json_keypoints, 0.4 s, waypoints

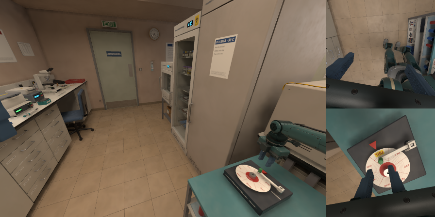R 535 -534 162, 0 -1 -100, -100 -5 0, 32. L 259 290 553, 0 0 -100, 0 -100 0, 110. Base. Camera 121 -1 650, 91 -1 -41, -1 -100 0
{"right": {"points": [534.8, -532.8, 281.9, 560.6, -532.4, 161.9, 509.1, -534.9, 161.9]}, "left": {"points": [259.3, 289.9, 673.0, 259.5, 224.9, 553.0, 259.5, 354.9, 553.0]}, "base": [0.0, 0.0, 0.000]}

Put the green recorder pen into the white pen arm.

{"right": {"points": [535.1, -533.0, 307.9, 560.6, -532.4, 187.9, 509.1, -535.0, 188.0]}, "left": {"points": [259.5, 290.1, 673.1, 259.6, 225.0, 553.2, 259.6, 355.0, 553.1]}, "base": [-0.1, 0.0, 0.000]}
